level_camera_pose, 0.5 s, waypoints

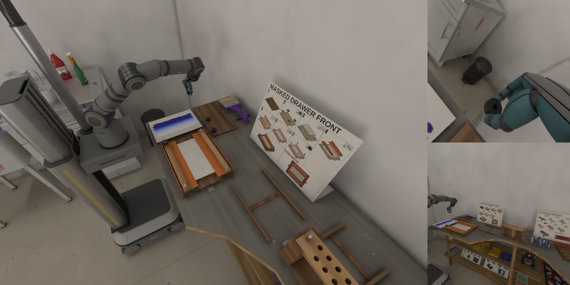R -173 582 1004, 1 100 0, -58 0 82, 13, tips 12 22 104, 12 58 105, 6 37 53. Base. Camera 703, -4 71 71, 100 5 0
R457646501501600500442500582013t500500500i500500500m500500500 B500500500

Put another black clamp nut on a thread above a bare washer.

R455646500500600500438500578000t501510497i501490498
